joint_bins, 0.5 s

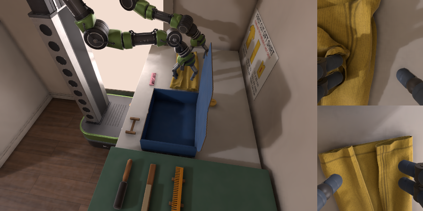R joints -15 14 78 -15 -54 -156, 606 -108 70, 0 0 -100, -100 8 0, 68, tips 0 -43 145, 12 42 146, -12 42 146. L joints -10 20 60 -22 -36 -149, 671 144 35, 13 0 -99, 98 14 13, 65, tips 0 41 146, 12 -41 147, -12 -41 147. Torso joints 740. Base. Camera 625 -883 730, -14 63 -76, 98 19 -2

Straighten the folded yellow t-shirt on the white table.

128 128 128 128 128 128 139 128 128 128 128 128 128 128 128 128 129 123 147 135 115 119 133 128 128 128 128 128 128 128 128 128 128 128 128 128
